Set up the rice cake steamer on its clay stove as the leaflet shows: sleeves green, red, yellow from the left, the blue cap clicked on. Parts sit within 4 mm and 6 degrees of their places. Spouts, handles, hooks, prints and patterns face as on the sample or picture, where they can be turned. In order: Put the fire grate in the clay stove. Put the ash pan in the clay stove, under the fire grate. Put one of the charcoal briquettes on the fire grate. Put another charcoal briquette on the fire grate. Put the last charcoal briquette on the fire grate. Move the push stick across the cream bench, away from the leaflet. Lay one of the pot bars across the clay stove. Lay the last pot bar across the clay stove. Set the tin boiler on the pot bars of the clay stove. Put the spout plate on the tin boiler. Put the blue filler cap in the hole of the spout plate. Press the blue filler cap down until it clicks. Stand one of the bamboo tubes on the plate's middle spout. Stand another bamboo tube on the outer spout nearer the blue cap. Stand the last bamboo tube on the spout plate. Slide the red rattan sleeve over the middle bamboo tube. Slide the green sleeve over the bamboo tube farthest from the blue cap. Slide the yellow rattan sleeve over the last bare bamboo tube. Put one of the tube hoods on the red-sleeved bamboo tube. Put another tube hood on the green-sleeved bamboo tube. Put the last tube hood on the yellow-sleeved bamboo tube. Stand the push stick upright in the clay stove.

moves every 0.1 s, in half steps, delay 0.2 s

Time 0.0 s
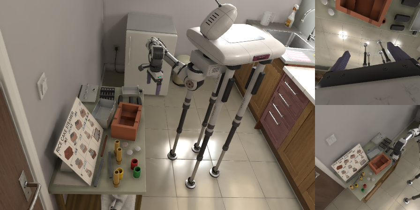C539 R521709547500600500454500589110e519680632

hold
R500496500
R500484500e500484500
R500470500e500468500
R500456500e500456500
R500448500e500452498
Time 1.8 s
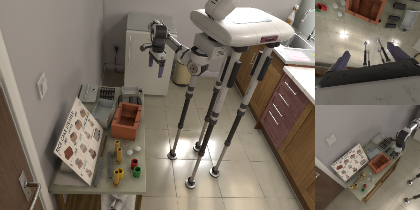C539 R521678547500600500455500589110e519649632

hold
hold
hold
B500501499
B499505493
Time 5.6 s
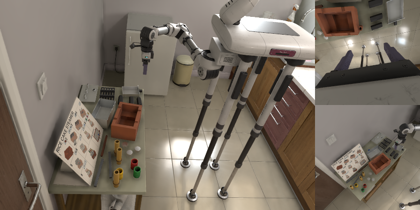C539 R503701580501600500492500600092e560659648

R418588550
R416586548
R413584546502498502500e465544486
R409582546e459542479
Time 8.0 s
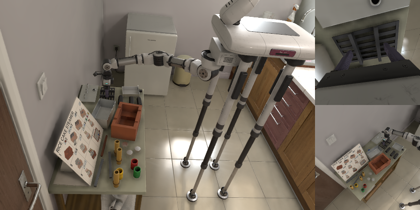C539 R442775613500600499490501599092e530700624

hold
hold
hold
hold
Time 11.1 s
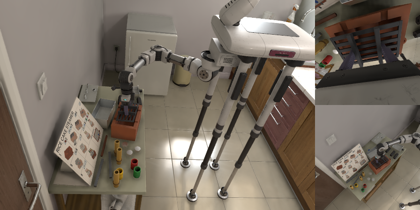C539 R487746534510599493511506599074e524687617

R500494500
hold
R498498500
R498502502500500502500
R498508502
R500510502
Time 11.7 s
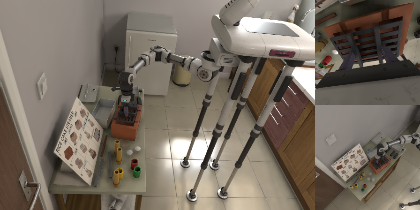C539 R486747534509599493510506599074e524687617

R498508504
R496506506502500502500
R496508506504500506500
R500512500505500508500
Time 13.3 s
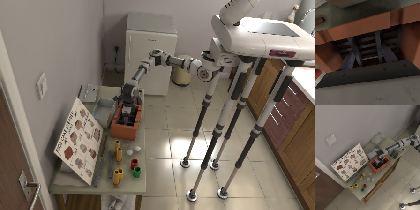C539 R486765534500600499510501599082e524693616

hold
R500488500
R500470502
R500440506
R503420514500498500500
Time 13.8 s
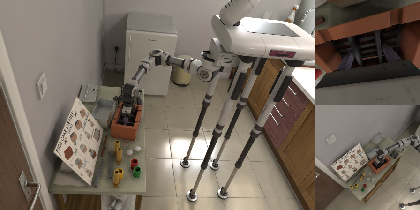C539 R486764534500600499510501599082e524692616

R507414541e521450540
R513426573500496500460
R519452604502492502460
R524482622502490502460
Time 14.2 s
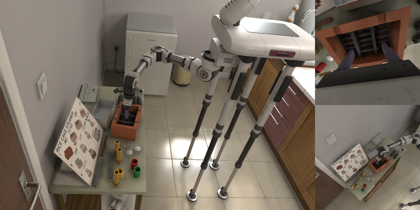C539 R487748540499600499509501600082e528683624

R525506630500490502460e588500592
R523520630500490500472e592504585
R523528628500488502500e595506575
R525532626502488502500e598510567
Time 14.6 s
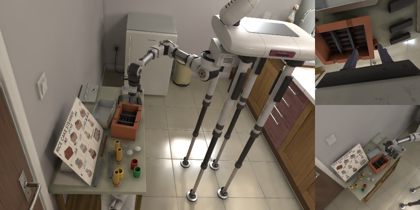C539 R492745565498600499502501600043e546683642

R523530628502488502500e600510559
R523530626500488502500
R523532628500488502500e599510541
R523532626502488502500e594506533
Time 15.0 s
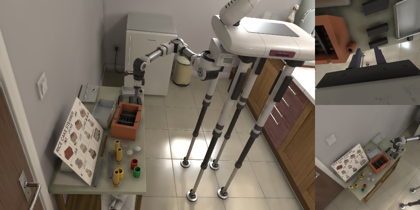C539 R498752594496600499493501600036e567686655

R523536626502490502500e587508524
R524540620500492500500e577514517
R519548606500494500500e559520510
R514554581e540524505
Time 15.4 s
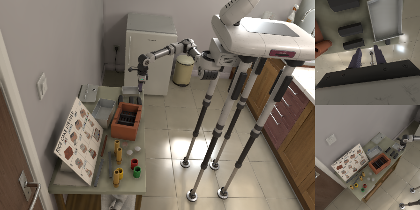C539 R502759617495600499486500599036e586688660

R507550547e520522501
R501536520
R500520502
hold
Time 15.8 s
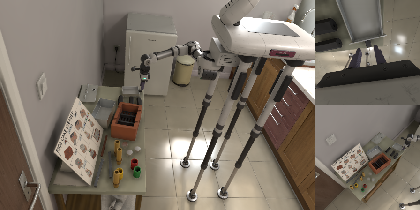C539 R505769631495600499484501599036e591692661

hold
hold
R498508500
R498518500
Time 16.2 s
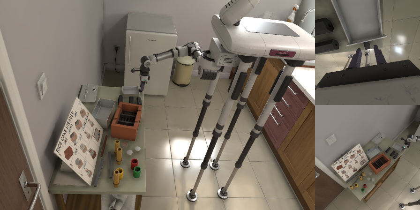C539 R505770631495600499484500599036e591693661

R498526500
R500528500
R500524500
R500516500500498500476
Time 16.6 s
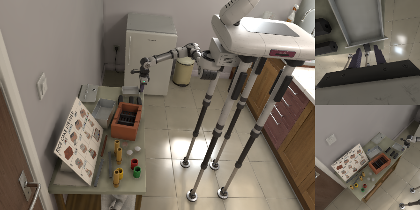C539 R504776631495600499484500599036e590695660

R500508500
hold
hold
hold
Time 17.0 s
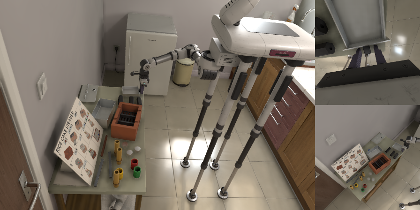C539 R504777631495600499483500599031e590697660

hold
R500498500
R500488500500500500493
R498470500500500500504
R500444498e502466504
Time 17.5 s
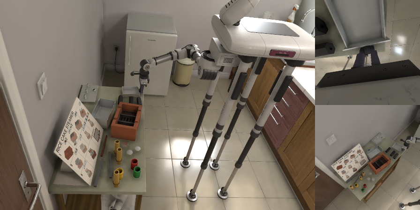C539 R504776631495600499483500599017e590696660

R502418494502502502500e510450507
R510400477e508444505
R517392455500502500500e510446505
R527402432498502500500
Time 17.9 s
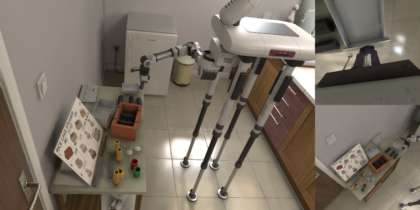C539 R505764630494600500484499599017e591688661

R534416412498504500500
R541434399498506500500e484464495
R544448391500508500500e474466494
R544458387500508500500e463468491
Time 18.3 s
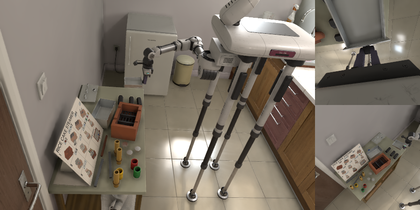C539 R510745615494600500486500599017e591679661

R546466383498508500500e453476489
R546470383498506500500e439480484
R546472381498506500500e425478477
R546472381498508500500e412476468
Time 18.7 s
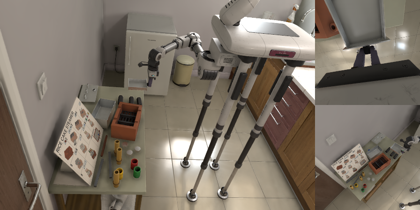C539 R521736589495600500492499600017e581673659

R546474381498508500500e403470457
R546474381498508500500e394466444
R544478381498506500500e387466428
R543486379498506500500e382468414
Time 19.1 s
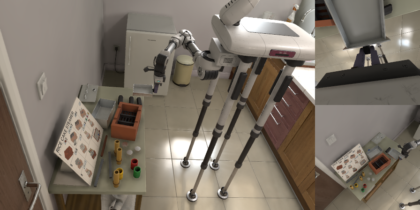C539 R531731565495600500498499600017e562667650

R545500379500506500500e379470397
R544522387500506500500e386484386
R541548403498504500500e404504387
R529582432e428526413
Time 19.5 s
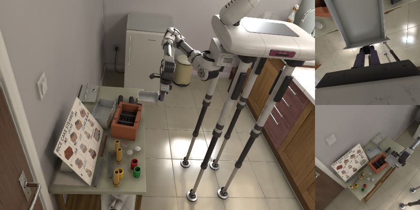C539 R540731541495600501502499600017e537661629

R517606459498502502500
R507622482
R502624496
R500612502
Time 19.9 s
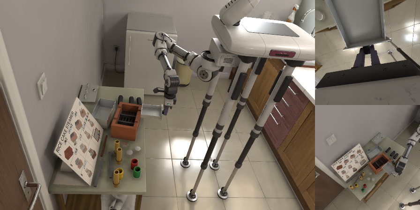C539 R544748531495600501503500600017e524669614

R500594502e489560489
R500566500e491536487
R500542500
R498518500
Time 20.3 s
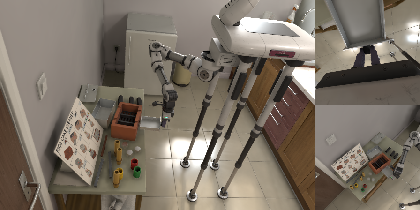C539 R544770531495600500504500600017e521682611

hold
hold
hold
hold
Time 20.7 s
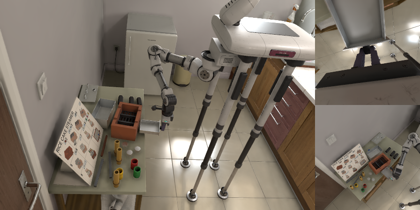C539 R544773530494600500504500600017e521683611

R498498502
R494500502500500500500
R490500501
R488500501
R488498503
R490498505
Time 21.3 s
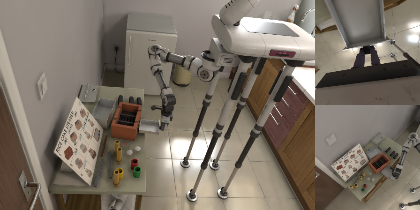C539 R542774531495600500504500600017e521683612

R488498503500502500500
R486500499
R490500497500502500500
hold
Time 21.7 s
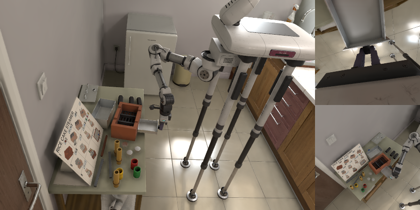C539 R539773531495600500504500600017e522683613

hold
hold
R488500495500504502500
R474500492500508502500
R465498492500508500500
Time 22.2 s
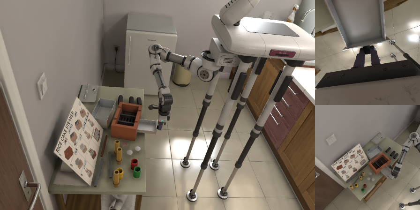C539 R539773531495600500505500600017e522683613

R458498495500506500500e500492498
R452500501e502488502
R444500504e504488506
R437500508e505490508
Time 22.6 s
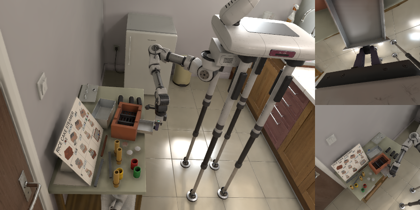C539 R531773530495600500510500599017e522682613

R431500507
R435500508
R445500506
R460502503
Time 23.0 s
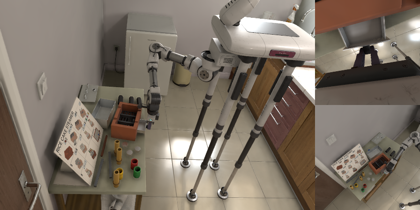C539 R517774531495600500510500599017e523681615

R472502502
R486502501500500502500
R496502502500500500510
R500502500500500500509
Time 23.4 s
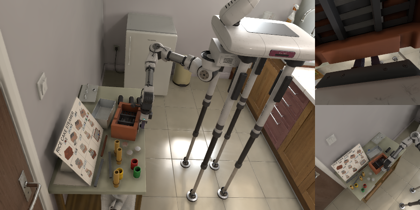C539 R511774532495600500510500599017e523681615

hold
hold
hold
R502500500
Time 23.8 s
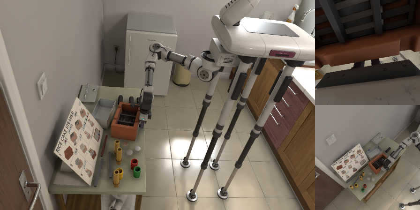C539 R510774532495600500510500599025e523682615

hold
hold
hold
R500486500
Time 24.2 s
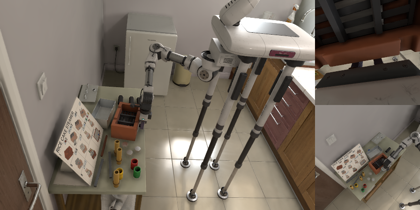C539 R511774532495600500510500599026e523682615

R502468500e502474500
R502438500e506454504
R504412502500502500500
R507394515502508500500
R510390533506516498513e530430526
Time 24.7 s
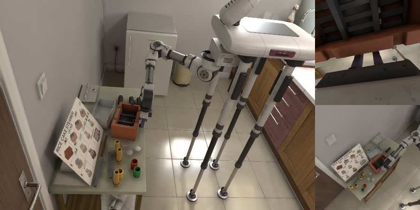C539 R511765532495600500510500599026e524674616

R500410564512532495500e538432533
R484438587519546493500e540446537
R471468602521558489500e536466535
R465488602521562487500e526480526
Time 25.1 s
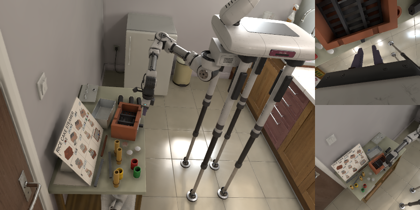C539 R512746541497600507526494596039e532661623

R459504599519564483500e519494521
R453512595519562483500e509504513
R445518592517560483500e501516508
R442522588513560481500e496526506
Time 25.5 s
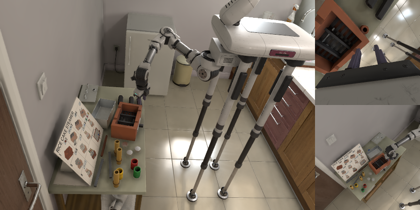C539 R504743561513598518563478574039e536659628

R440528584511558481500e488534499
R438536580509556481500e482540493
R440548578507552480500
R447560574505548482500
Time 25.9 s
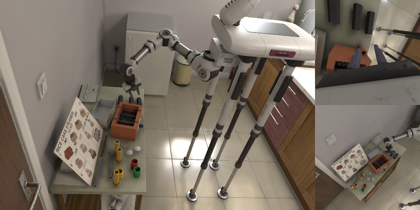C539 R492748579534593517583462540039e534666628

R466574562503536486500
R485580543501524492500
R502566524500512496500
R507544509e502520502
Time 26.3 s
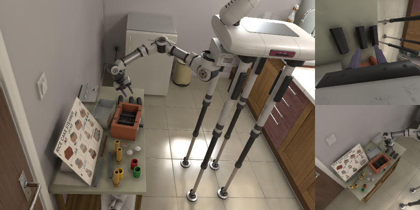C539 R483763594549587505586450511039e531680626

R506522502
hold
hold
hold
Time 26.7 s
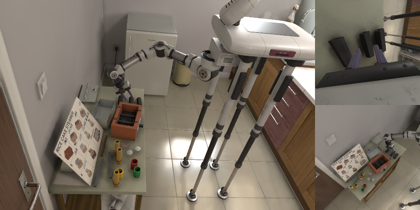C539 R484769595550587505586450510039e531683627

R506506500
R512516499500502502500
R514522501
R512522501
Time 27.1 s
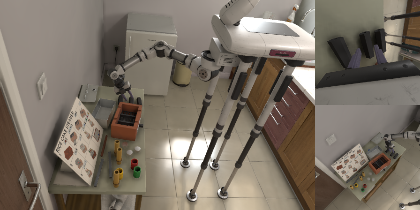C539 R486771595549587504587451509039e531683627

R512518501
R508514501500500500488
R504508500
hold
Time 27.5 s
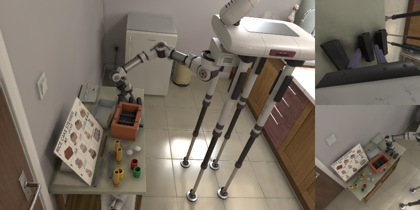C539 R488775596549587504587451509039e532685629

hold
hold
hold
R500498500
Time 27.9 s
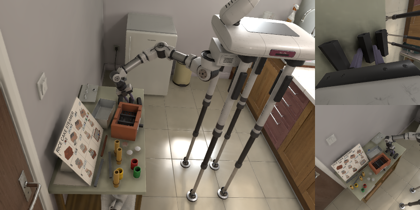C539 R488775596549587504587451509030e532685629

R500488500500498500500
R500472500500496500500
R500446494500488502500e500460500
R501428488500478504500e500444498
R500418474500460506500
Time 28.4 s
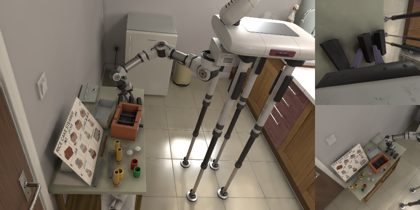C539 R488769595548587506587451512030e533681629

R499420462497444508500
R497432450495436510500
R498442442493434510500e495450480
R499452432493432510500
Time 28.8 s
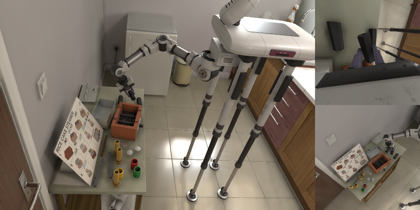C539 R488752586536591522577458548030e533669627

R499458424491432509500
R500466420489432507500
R500470418490432505500e486480471
R500474414490434503500e482484467
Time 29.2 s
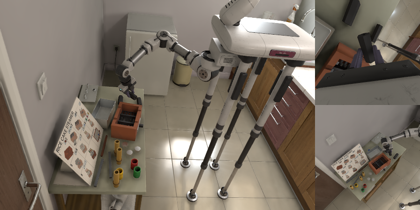C539 R488745573519594529552465578030e531663623

R500480412490440503500e480490465
R502496416492456501500e477504462
R503510430494472502500e477510462
R501522454496486500500
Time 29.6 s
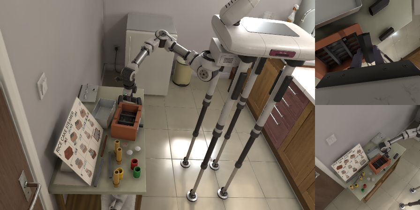C539 R488741556505596528516471594030e527661615

R501526480
R500518496500500500500
hold
hold
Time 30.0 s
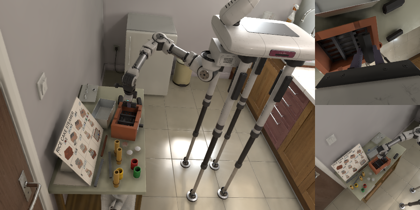C539 R488746549503596527510473596030e524664612

hold
R500512502
R502524500500500502500
R502532500
R500532500
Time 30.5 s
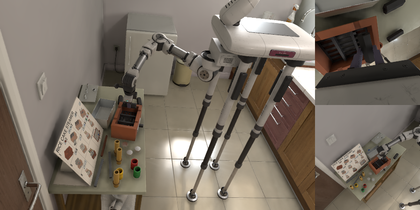C539 R488747550503596527510473596030e524665612

R500532500
R500530502
R500526504
R500524506e498510500
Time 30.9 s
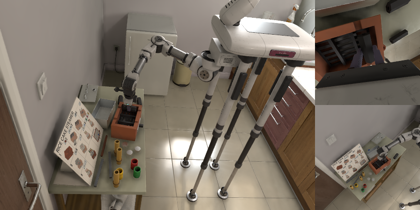C539 R488754550502596527510473596030e523669611

R502522506e500506502
R502520506e500506502
R500518504
R500516502
